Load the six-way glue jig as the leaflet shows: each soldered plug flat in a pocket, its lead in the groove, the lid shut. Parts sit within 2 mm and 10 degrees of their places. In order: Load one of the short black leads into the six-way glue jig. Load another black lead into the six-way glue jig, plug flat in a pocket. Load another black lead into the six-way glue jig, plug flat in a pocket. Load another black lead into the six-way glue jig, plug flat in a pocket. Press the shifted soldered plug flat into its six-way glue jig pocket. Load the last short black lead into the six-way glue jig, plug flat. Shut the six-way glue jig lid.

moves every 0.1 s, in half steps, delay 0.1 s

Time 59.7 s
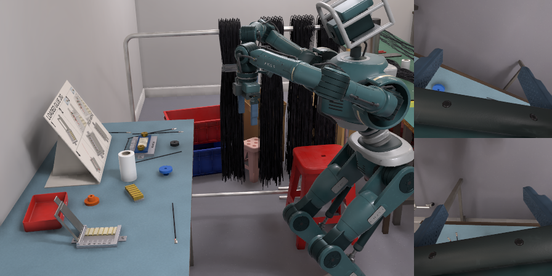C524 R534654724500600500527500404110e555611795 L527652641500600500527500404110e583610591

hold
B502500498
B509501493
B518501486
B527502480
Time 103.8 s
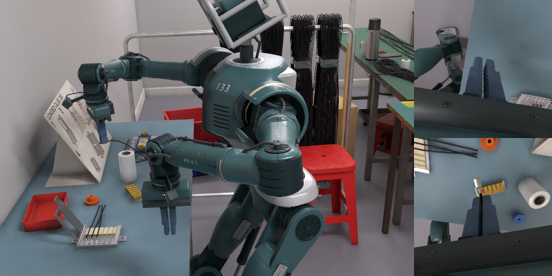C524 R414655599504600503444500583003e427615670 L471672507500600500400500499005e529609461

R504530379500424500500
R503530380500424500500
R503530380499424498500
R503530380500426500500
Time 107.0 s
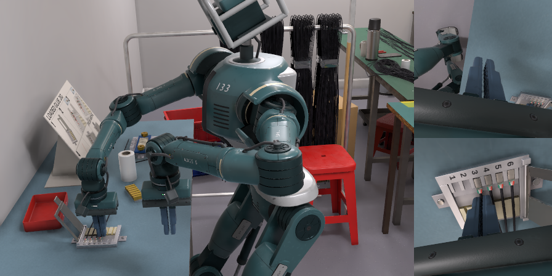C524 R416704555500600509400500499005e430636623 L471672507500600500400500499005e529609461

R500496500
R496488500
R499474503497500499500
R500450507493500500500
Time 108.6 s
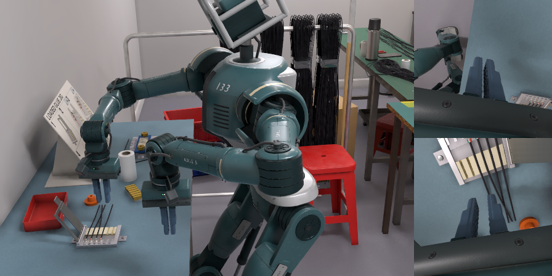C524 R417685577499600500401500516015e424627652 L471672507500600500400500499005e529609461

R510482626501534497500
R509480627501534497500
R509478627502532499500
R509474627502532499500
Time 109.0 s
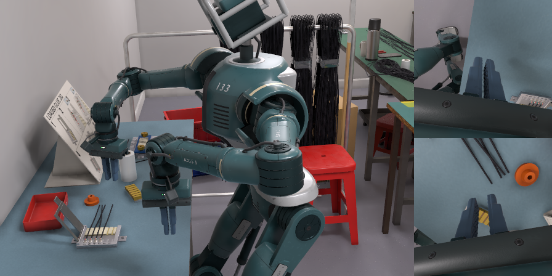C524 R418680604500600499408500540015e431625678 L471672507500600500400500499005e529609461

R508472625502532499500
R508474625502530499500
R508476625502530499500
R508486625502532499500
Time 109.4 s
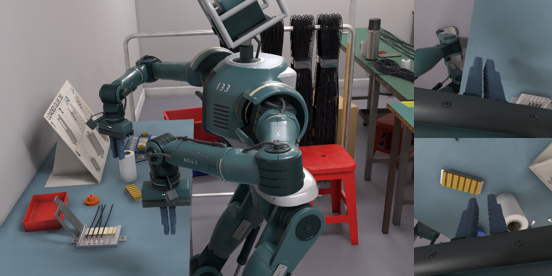C524 R420675630500600500420500560015e446621701 L471672507500600500400500499005e529609461

R509498624500532500500
R511518623500532500500
R512536620502532499500
R510554614502532499500
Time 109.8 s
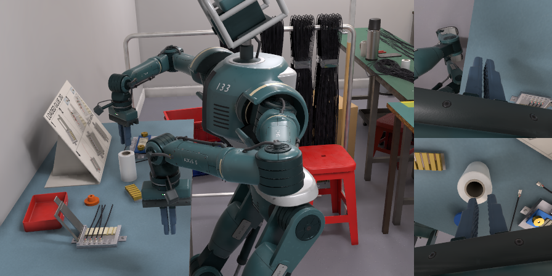C524 R422678657500600500436500577015e468617717 L471672507500600500400500499005e529609461

R509566605500530500500
R510572591500526500500
R507574576500522500500
R504568545500514500500
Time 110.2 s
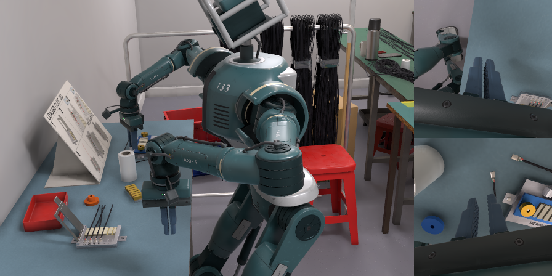C524 R424693677500600499453500588015e480613721 L471672507500600500400500499005e529609461

R502560518
R499536503
hold
hold
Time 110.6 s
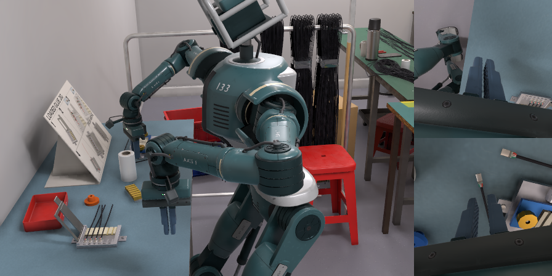C524 R424701679500600500455500589015e478614721 L471672507500600500400500499005e529609461

hold
R500514500500502500500
R500530500
R500532500
R498520501
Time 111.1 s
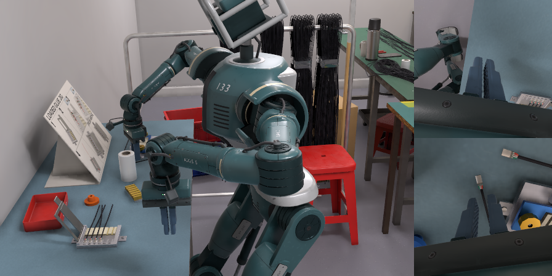C524 R424705679500600500456500590015e476615720 L471672507500600500400500499005e529609461

R500510500
R500506500
R500502500
R500502500500500500485
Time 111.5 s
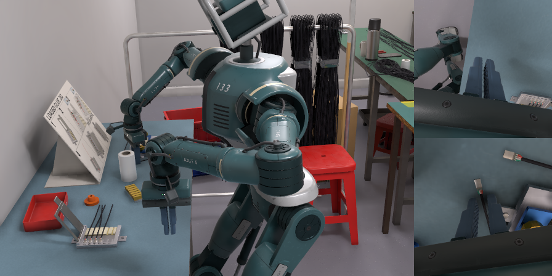C524 R424707679500600500456500590015e476616720 L471672507500600500400500499005e529609461

hold
hold
hold
hold
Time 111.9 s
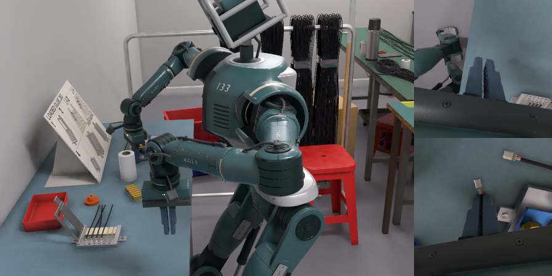C524 R424707679500600500456500590002e476616720 L471672507500600500400500499005e529609461

hold
R500472500
R500440500
R500418500
R500410500
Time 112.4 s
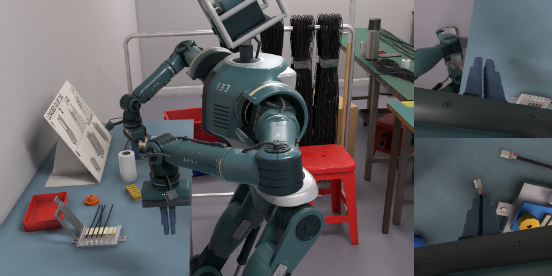C524 R424699679500600500456500590002e480613721 L471672507500600500400500499005e529609461

R501408497502500499500e526494507
R501408487e516502507
R507414455502496499500
R513424423501490497500
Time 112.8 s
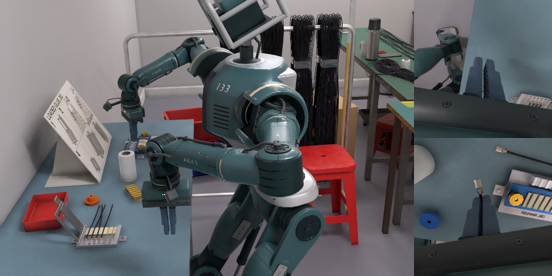C524 R424679677500600500456500590002e483613722 L471672507500600500400500499005e529609461

R517438399501488497500
R516446386501486497500
R513456378501482497500
R508466377499478498500
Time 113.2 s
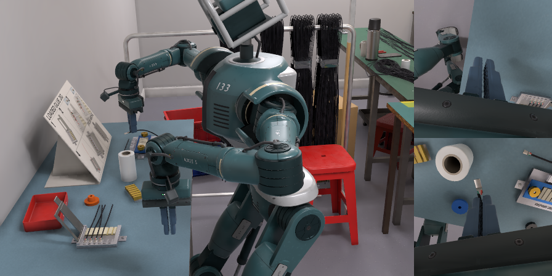C524 R428666655501600501447499585003e465616716 L471672507500600500400500499005e529609461

R501476374499474498500e383508422
R496484373500470500500e386502409
R490494372500468500500
R485500370500466500500
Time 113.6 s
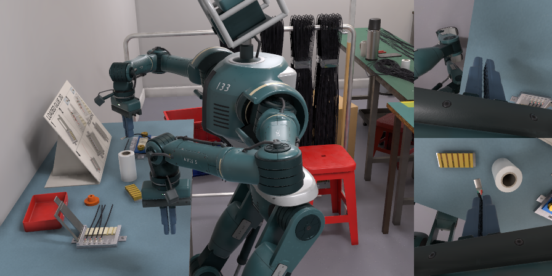C524 R428661628501600502431499572003e441617696 L471672507500600500400500499005e529609461

R483502371499464498500 L500500500
R483504371500462500500
R483506371500462500500
R482508370500462500500
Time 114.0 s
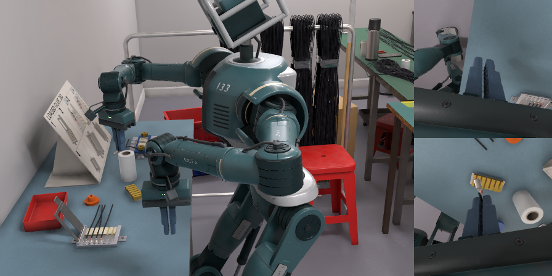C524 R425662600502600504414500551003e427619669 L471672507500600500400500499005e529609461

R480510371500460500500
R481512372500458500500
R481516372498454501500
R483524379498454501500
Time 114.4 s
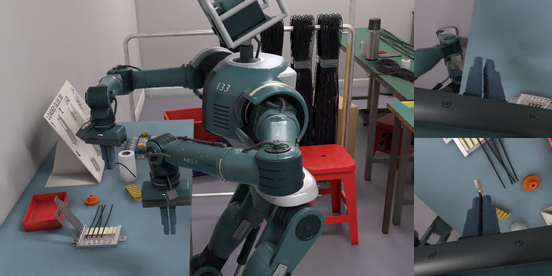C524 R422664573502600505403500524003e424619641 L471672507500600500400500499005e529609461

R486546403501464502500
R489570434501476502500
R493588469501486502500
R494594494
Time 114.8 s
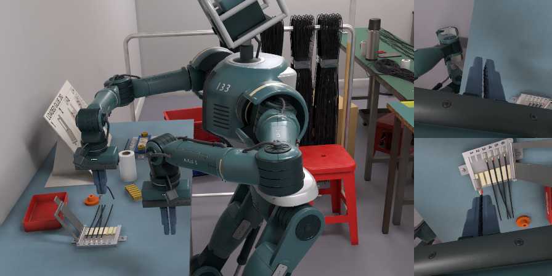C524 R420675554500600507400500500003e427623625 L471672507500600500400500499005e529609461

R496596505502500499500
R499594506502500499500
R499586503503500501500
R499572503
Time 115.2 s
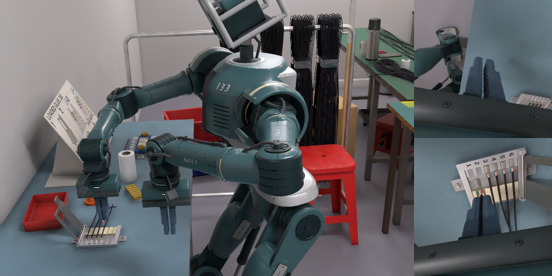C524 R419695554500600508400500499002e429633624 L471672507500600500400500499005e529609461

R499542503
hold
R498500501
hold
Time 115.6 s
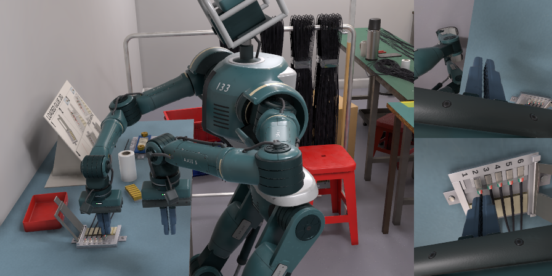C524 R419702555500600509400500499002e430635624 L471672507500600500400500499005e529609461

hold
hold
R500502500
R501504502
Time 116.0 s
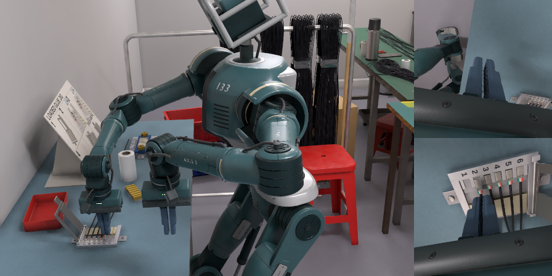C524 R419702555500600509400500499002e430635624 L471672507500600500400500499005e529609461

R503506501
R500508500
R500508500
R500506500
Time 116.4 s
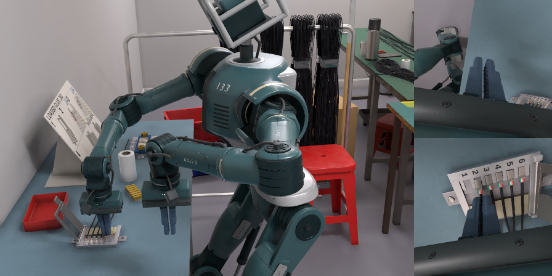C524 R419704555500600509400500500002e430636624 L471672507500600500400500499005e529609461

R502504499
hold
hold
hold
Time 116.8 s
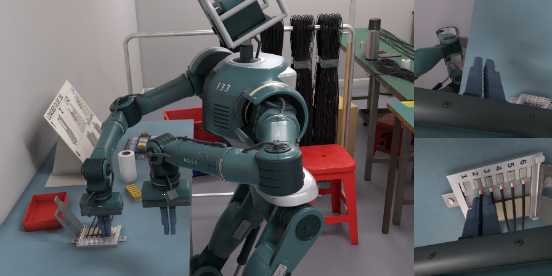C524 R419704555500600509400500499002e430636623 L471672507500600500400500499005e529609461

R500500500500500500510
R500500500500500500505
R500494500
R497482502
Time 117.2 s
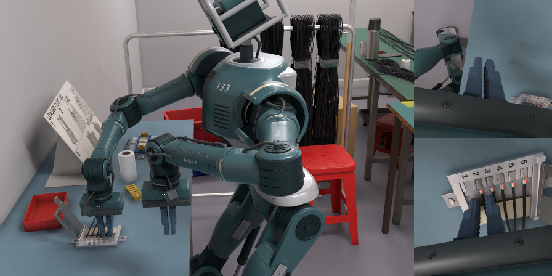C524 R420704555500600509400500499012e430636623 L471672507500600500400500499005e529609461

R496462505496500500500
R499442510491500501500
R500434514490500499500
R500438514490500499500
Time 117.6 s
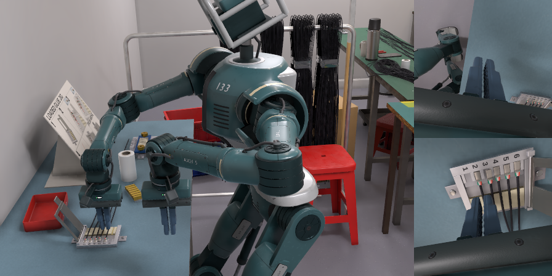C524 R419695556500600504400500499005e427632629 L471672507500600500400500499005e529609461

R499456510493500500500
R500478504
hold
hold
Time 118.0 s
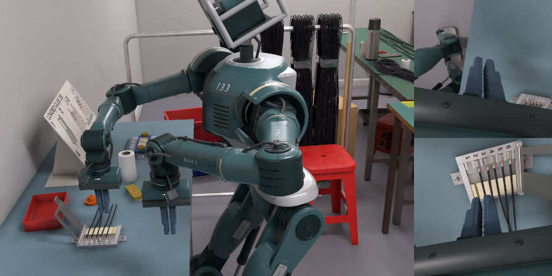C524 R419687558500600500400500499005e426629633 L471672507500600500400500499005e529609461

hold
hold
hold
hold
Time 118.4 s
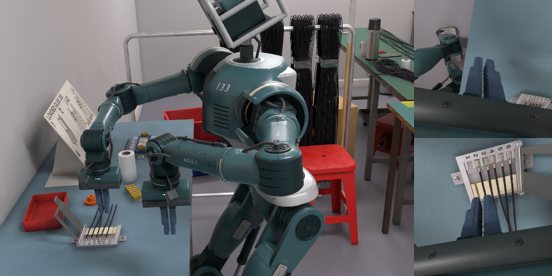C524 R419687558500600500400500499005e426629633 L471672507500600500400500499005e529609461

hold
hold
hold
hold
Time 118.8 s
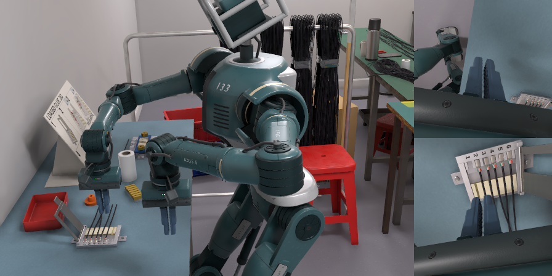C524 R419687558500600500400500499005e426629633 L471672507500600500400500499005e529609461

hold
hold
hold
hold
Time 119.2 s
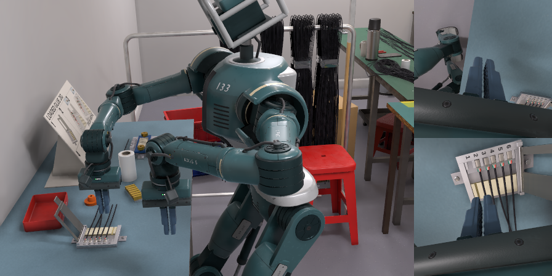C524 R419687558500600500400500499005e426629633 L471672507500600500400500499005e529609461

hold
hold
hold
hold
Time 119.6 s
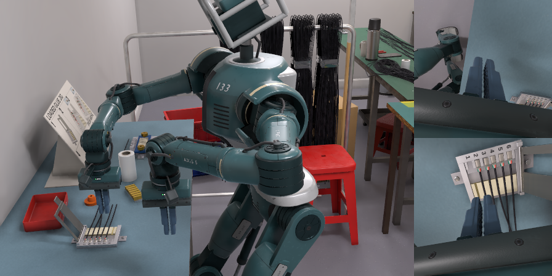C524 R419687558500600500400500499005e426629633 L471672507500600500400500499005e529609461

hold
hold
hold
hold
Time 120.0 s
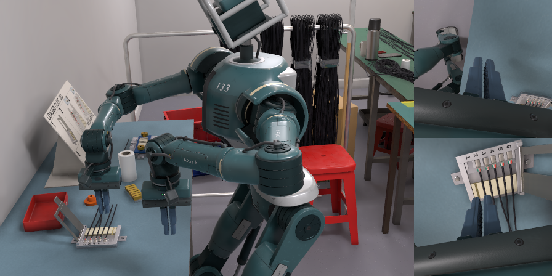C524 R419687558500600500400500499005e426629633 L471672507500600500400500499005e529609461

hold
hold
hold
hold
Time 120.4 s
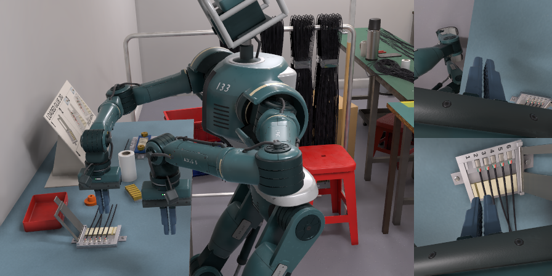C524 R419687558500600500400500499005e426629633 L471672507500600500400500499005e529609461

hold
hold
hold
hold
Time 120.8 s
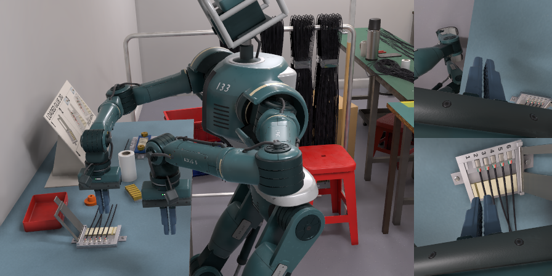C524 R419687558500600500400500499005e426629633 L471672507500600500400500499005e529609461

hold
hold
hold
hold
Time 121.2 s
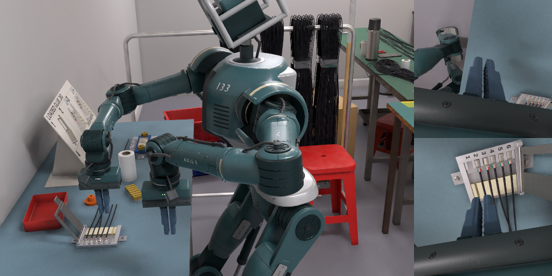C524 R419687558500600500400500499005e426629633 L471672507500600500400500499005e529609461

hold
hold
hold
hold
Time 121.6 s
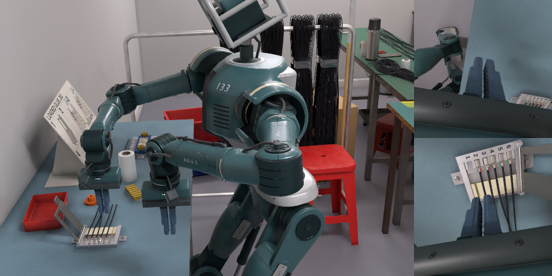C524 R419687558500600500400500499005e426629633 L471672507500600500400500499005e529609461

hold
hold
hold
hold
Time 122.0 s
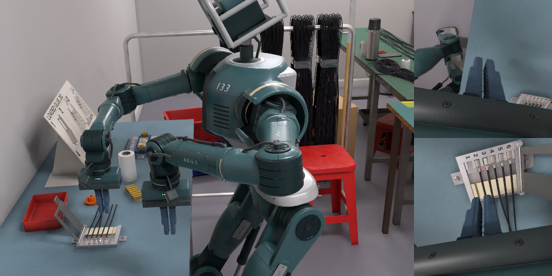C524 R419687558500600500400500499005e426629633 L471672507500600500400500499005e529609461

hold
hold
hold
hold
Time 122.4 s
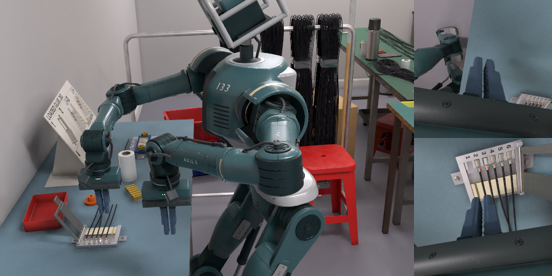C524 R419687558500600500400500499005e426629633 L471672507500600500400500499005e529609461

hold
hold
hold
hold
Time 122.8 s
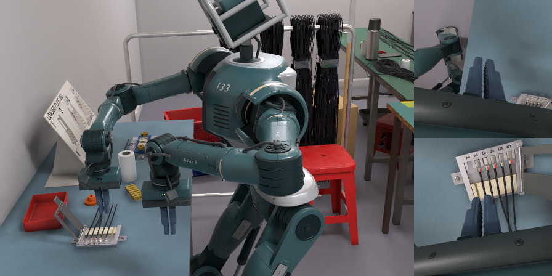C524 R419687558500600500400500499005e426629633 L471672507500600500400500499005e529609461

hold
hold
hold
R493520485500500500495
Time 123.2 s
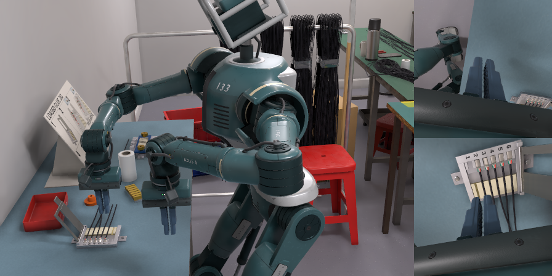C524 R419687558500600500400500499005e426629633 L471672507500600500400500499005e529609461

R489540471
R488552463
R487552464
R489550467
